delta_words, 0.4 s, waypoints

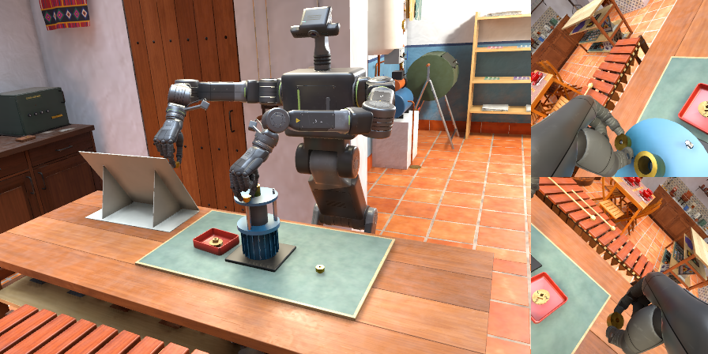R -322 404 1349, 0 100 0, -33 0 -94, 10, tips 15 28 124, 15 61 125, 7 45 62, -10 43 56, -22 42 50. L -87 450 1134, 1 100 0, 86 -1 51, 8, tips 17 -30 124, 15 -64 125, 6 -43 67, -10 -40 59, -21 -40 54. Base. Camera 1519, -2 33 94, 100 7 0

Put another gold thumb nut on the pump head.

R right 1 up 1 away 1 tipaway 0 close 10t501512497i502490496m500500500r500500500l501499501 L right 1 near 1 cw 41 close 8t498491497i502512497m500500496r500498497l500498497 B500500500
